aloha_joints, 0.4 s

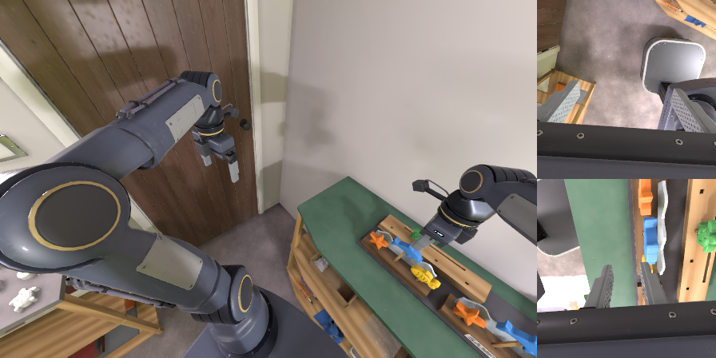R joints -22 24 -4 87 -18 75 -49, 468 -137 229, 1 0 -100, 96 -29 1, 32. L joints 31 -14 7 93 -17 93 -26, 269 411 334, 0 0 -100, 0 -100 0, 110. Torso joints 530. Base. Camera 36 51 687, 57 44 -70, 61 -79 0
[0.539, -0.249, 0.119, 1.621, -0.289, 1.620, -0.457, 1.00, -0.381, 0.419, -0.069, 1.522, -0.316, 1.317, -0.861, 0.29, 0.530, 0.000, 0.000, 0.000]

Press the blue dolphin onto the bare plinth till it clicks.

[0.539, -0.248, 0.120, 1.620, -0.289, 1.619, -0.457, 1.00, -0.384, 0.418, -0.068, 1.524, -0.315, 1.323, -0.858, 0.29, 0.530, 0.000, 0.000, 0.000]
